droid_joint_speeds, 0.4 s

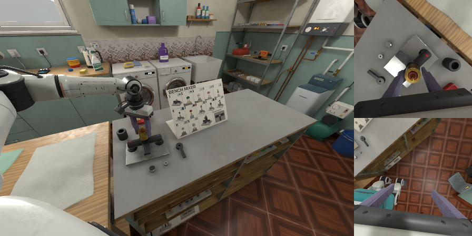R joints 10 132 23 108 -38 102 -150, 290 -332 431, 0 0 -100, 0 -100 0, 128. L joints 106 58 -117 91 -82 77 34, 488 362 113, 0 0 -100, -6 100 0, 58. Torso joints 372. Base. Head 22 38. Camera 150 33 554, 73 30 -61, 38 -93 0

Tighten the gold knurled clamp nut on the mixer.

[0.00, 0.00, 0.00, 0.00, 0.00, 0.00, 0.00, 0.00, 0.04, -0.01, -0.06, 0.00, 0.02, -0.03, 2.08, 0.54, 0.001, 0.000, 0.000, 0.000, 0.00, 0.00]
